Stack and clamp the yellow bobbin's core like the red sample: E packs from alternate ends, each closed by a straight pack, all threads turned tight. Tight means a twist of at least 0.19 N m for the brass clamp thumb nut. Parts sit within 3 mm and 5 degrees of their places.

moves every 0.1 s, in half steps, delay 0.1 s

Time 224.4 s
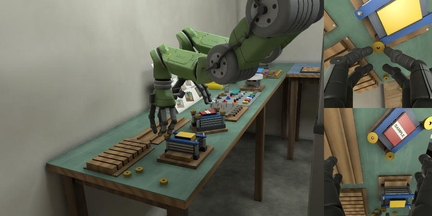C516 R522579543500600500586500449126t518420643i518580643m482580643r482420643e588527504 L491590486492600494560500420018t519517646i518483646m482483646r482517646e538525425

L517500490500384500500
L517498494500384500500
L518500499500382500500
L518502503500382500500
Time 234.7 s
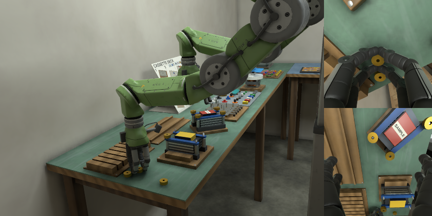C516 R522579543500600500586500449126t518420643i518580643m482580643r482420643e588527504 L470612463500600500539500408000t519505646i518495646m482495647r482505646e533531422

L505466501
L524446504
L545432508500492500500
Re500498500 L562432514500452500500t500484492i500524487m500525486r500475486e539486476
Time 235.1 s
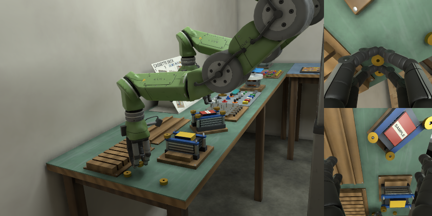C516 R522579543500600500586500449126t518420643i518580643m482580643r482420643e588527504 L472605464500600500539500408000t519505646i518495646m482495647r482505646e536529421

L573438517500408500500t500482490i500526484m500528483r500472483
L578444516500388500500t500480489i500529482m500531481r500470481
L582452516502382499500t500479488i500530481m500532479r500468480
L589468519501382497500
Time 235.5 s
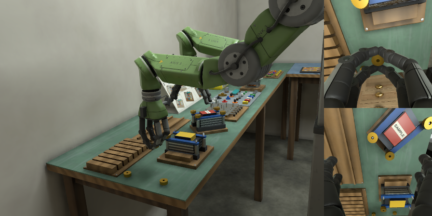C516 R522579543500600500586500449126t518420643i518580643m482580643r482420643e588526504 L487591467499600500582501443000t519505646i518495646m482495646r482505646e544524415

L592482522501384497500
L591492520500386500500
L590500518500386500500
L579508515501386497500
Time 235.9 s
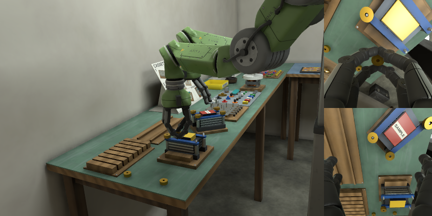C516 R522579543500600500586500449126t518420643i518580643m482580643r482420643e588526504 L506586472499600500596501527000t519504646i518495646m482496646r482505646e549517408

L561512512502390499500
L535508507502428499500
L513504502502472499500
hold
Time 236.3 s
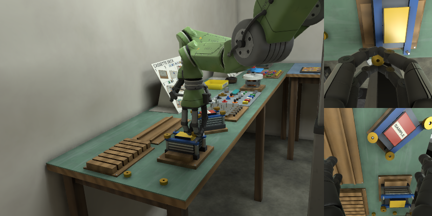C516 R522579543500600500586500449126t518420643i518580643m482580643r482420643e588526504 L519588475499600500554501584000t519504646i518495646m482496646r482505646e548513405

hold
L500508500
L500516500499502498500e499514503
L502518499
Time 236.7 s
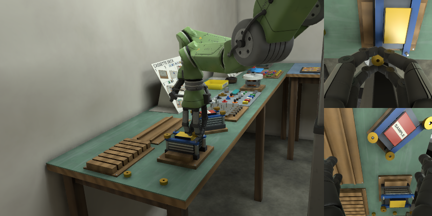C516 R522579543500600500586500449126t518420643i518580643m482580643r482420643e588526504 L519589475500600500551500586000t519504646i518495646m482496646r482505646e548513405

L502514499
L501512497
L500510500
L500506500
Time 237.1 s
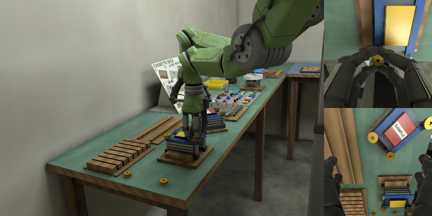C516 R522579543500600500586500449126t518420643i518580643m482580643r482420643e588527504 L519593475500600499552500585000t519504646i518495646m482496646r482505646e548515405

L502504499501508502500r500470480
L502502499503548501500t500485492i500523487m500523487r500478487
L500502500500592500500t500484491i500525485m500525485r500475485
L500500500500614500500t500486492i500522487m500524486r500476486
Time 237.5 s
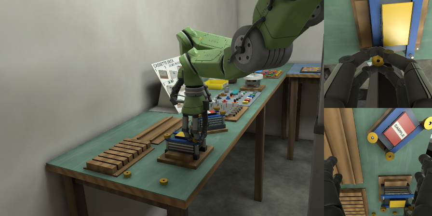C516 R522579543500600500586500449126t518420643i518580643m482580643r482420643e587527504 L519594475500600500565500576000t519503645i518496645m482497646r482504646e548516405

L502500499500618500500t499484491i500525485m500527484r500473484
L502500499500616500500t499481489i500528482m500529481r500470481
L502500499500616500500t499480488i500530481m500531479r500468479
L502500499500618500500t500480488
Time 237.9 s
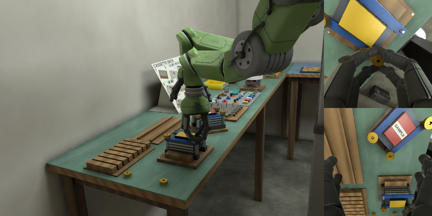C516 R522579543500600500586500449126t518420643i518580643m482580643r482420643e587527504 L519594475500600500600500500000t519504646i518495646m482496647r482506647e549519405

L502500499500618500500
L501500497500618500500
L501500497500618500500
L502500499500618500500
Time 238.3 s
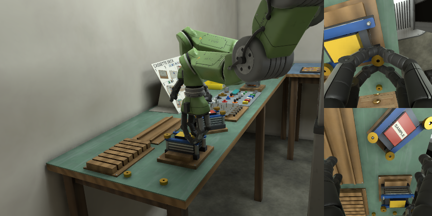C516 R522579543500600500586500449126t518420643i518580643m482580643r482420643e587527504 L519594475500600500563501422000t519504646i518494646m482496647r482506647e549521404

L502500499498618501500
L501500497498618501500
L501500497500616500500
L501500497500616500500
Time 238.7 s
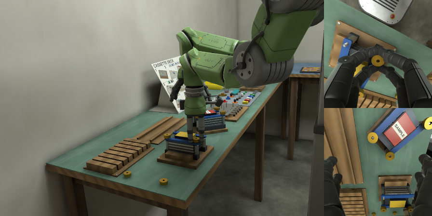C516 R522579543500600500586500449126t518420643i518580643m482580643r482420643e587527504 L519594475499600500478500402000t519504646i518494646m482496647r482506647e549524404

L502500499500618500500
L502500499500618500500
L501500497500618500500
L501500497500616500500
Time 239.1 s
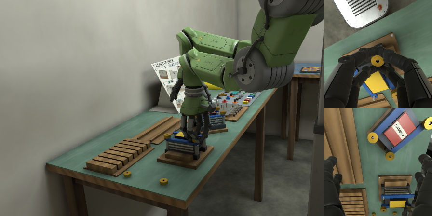C516 R522579543500600500586500449126t518420643i518580643m482580643r482420643e587527504 L519594475500600501411500455000t519504646i518494646m482496646r482506647e549527403

L502500499500618500500
L502500499498618501500
L501500497498618501500
L501500497500618500500
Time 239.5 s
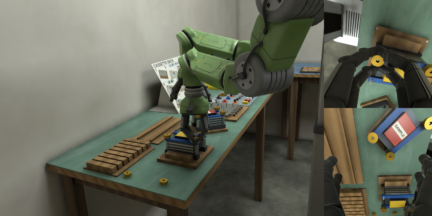C516 R522579543500600500586500449126t518420643i518580643m482580643r482420643e587527504 L519594475500600500409500541000t519504646i518494646m482496646r482506647e549530404

L501500497500616500500
L501500497500616500500
L501500497500610500500i500529481m500529480r500470480
L499498498500568500500t499489493i500520488m500520487r500479487
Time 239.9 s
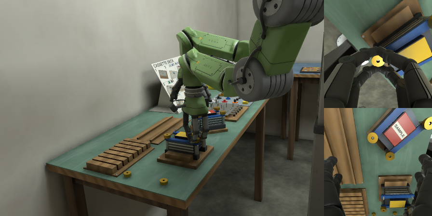C516 R522579543500600500586500449126t518420643i518580643m482580643r482420643e587527504 L519594475500600500474500597000t519503645i518496646m482498646r482504646e549532404

L499498498500524500500t499503498i500503496m500501496r500497496
Lt500512501i500489500m500487500r500510500
Lt500512502i500488501m500486502r500511501
L500498500t500509502m500487503
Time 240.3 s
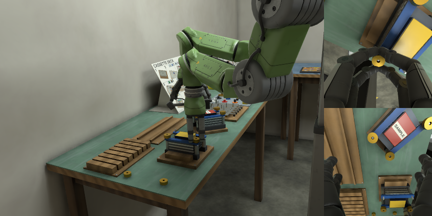C516 R522579543500600500586500449126t518420643i518580643m482580643r482420643e587527504 L519594475500600499505500600000t518508645i518494645m482496644r482507645e549533404

Lr500506501
Lt500505501
Lt500505501m500499500r500501500
Lt500506502
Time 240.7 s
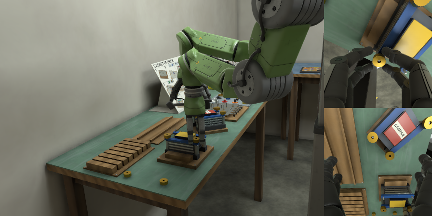C516 R522579543500600500586500449126t518420643i518580643m482580643r482420643e587527504 L519594474500600500505500600014t518514645i518483646m482483647r482517647e549533404

hold
Lt500507502
Lt500508502
hold
L502490503t500508503
L502480503500492500500t500508503
L504480502500452500500t500508502
L503484501500408500500t500505501
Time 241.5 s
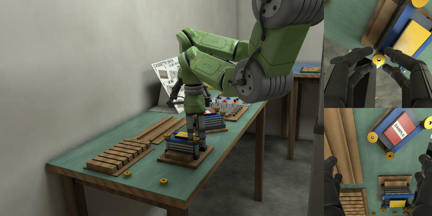C516 R522579543500600500586500449126t518420643i518580643m482580643r482420643e587527504 L519592474500600500502500600019t518519647i518483646m482483647r482517647e549532404

L505492504502388496500t500497499
L509498507504384495500t500494499
L506498510506382494500
L501498513507382496500t500497499
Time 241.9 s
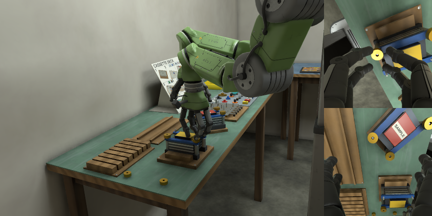C516 R522579543500600500586500449126t518420643i518580643m482580643r482420643e587527504 L520590476502600502431500573021t518520647i518483646m482483647r482517647e549529404

L494498513508384498500
L490496511509384499500
L488498503505384501500
L486500497503384501500
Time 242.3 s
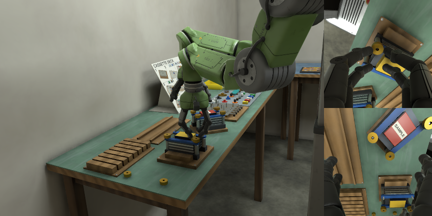C516 R522579543500600500586500449126t518420643i518580643m482580643r482420643e587527504 L519590479499600509400500493018t518517647i518483646m482483647r482517647e550527403

L488498491502384499500e500500500
L490498487500384500500e498502501
L491500485498384501500e498496504
L495498484500382500500e496498505
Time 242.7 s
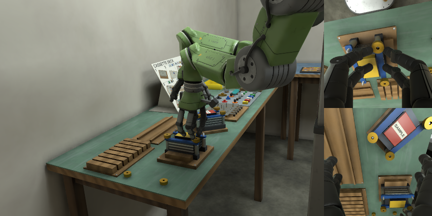C516 R522579543500600500586500449126t518420643i518580643m482580643r482420643e587527504 L516590477492600506442500418018t518517647i518483646m482483647r482517647e549526402

L500500484500382500500e498500504
L503500482500384500500e497496507
L506502483500384500500e497498507
L510506485500384500500e497498507
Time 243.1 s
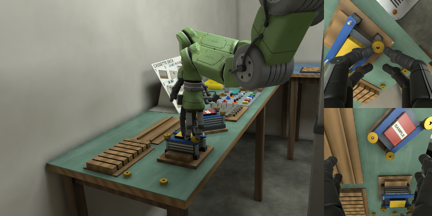C516 R522579543500600500586500449126t518420643i518580643m482580643r482420643e587527504 L515590473491600497527500404018t518517647i518483646m482483647r482517647e549525403

L513504487500382500500
L516500488498382501500e499494505
L518500491498384501500
L517500497501384502500e499494503
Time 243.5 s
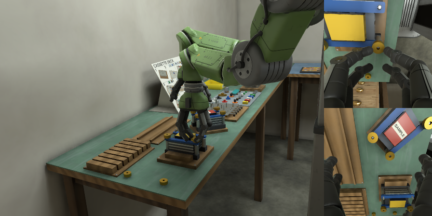C516 R522579543500600500586500449126t518420643i518580643m482580643r482420643e587527504 L518591470496600491592500460018t518517647i518483646m482483647r482517647e548524405

L517500501500382500500e501498502
L518502503500382500500t500497500i500502500m500503500r500497500
L516502507500384500500t500495500i500505500m500505500r500495500
L514502508500392500500m500505500r500495500
